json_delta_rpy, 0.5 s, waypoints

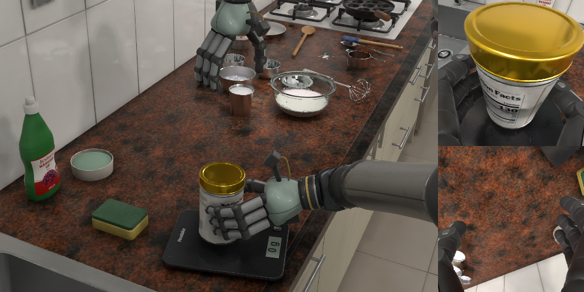R 481 -391 1181, 1 0 -100, 95 31 1, 111, tips 0 -65 145, 23 64 147, 0 64 147, -23 64 147. L 571 -192 1011, 84 -44 -31, -47 -89 -1, 70, tips 0 49 145, 23 -37 147, 0 -38 146, -23 -38 146. Camera 878 650 1657, -29 -82 -50, -95 32 2

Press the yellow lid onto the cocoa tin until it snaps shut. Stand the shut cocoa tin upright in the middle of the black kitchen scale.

{"right": {"position": {"x": 0.1, "y": 0.4, "z": 0.1}, "grip": 0.89, "thumb": {"thumb_x": 0.0, "thumb_y": -0.8, "thumb_z": -0.2}, "index": {"index_x": 0.0, "index_y": 0.3, "index_z": 0.3}, "middle": {"middle_x": 0.0, "middle_y": 0.4, "middle_z": -0.1}, "ring": {"ring_x": 0.0, "ring_y": -0.4, "ring_z": 0.2}}, "left": {"position": {"x": -1.1, "y": -3.6, "z": -21.8}, "grip": 0.43, "thumb": {"thumb_x": 0.0, "thumb_y": -37.0, "thumb_z": -6.9}, "index": {"index_x": 0.0, "index_y": 19.1, "index_z": -3.4}, "middle": {"middle_x": 0.0, "middle_y": 21.4, "middle_z": -4.1}, "ring": {"ring_x": 0.0, "ring_y": 20.5, "ring_z": -4.0}}}
